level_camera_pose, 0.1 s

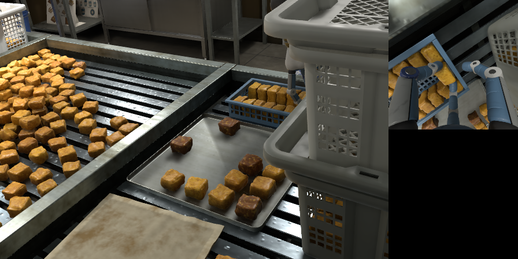R 259 522 985, 26 95 -17, -9 -15 -98, 45, tips 0 -32 146, 25 14 145, -27 16 147. Base. Camera 590, -5 51 86, 100 10 0
R565630496526595483491485402045t500500500i500500500m500500500 B500500500

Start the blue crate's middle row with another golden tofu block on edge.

R565630496526595483491485402048t500498500i502501500m499501500
